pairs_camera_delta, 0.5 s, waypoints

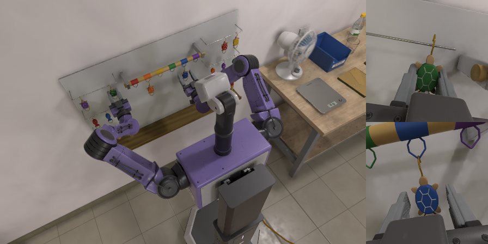R 11 -262 1490, -46 -83 33, 89 -41 21, 60. L -353 -148 1352, -46 -83 32, 89 -41 21, 32. Base. Camera 1445, -9 -58 -81

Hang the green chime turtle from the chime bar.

R: position x=+34 y=+23 z=-24 rotation rx=-0.1 ry=+0.2 rz=-0.3 | L: position x=+60 y=+27 z=-17 rotation rx=+0.0 ry=+0.5 rz=+0.0 grip=-5 | base forward=+0 left=+0 turn_left=+0.0
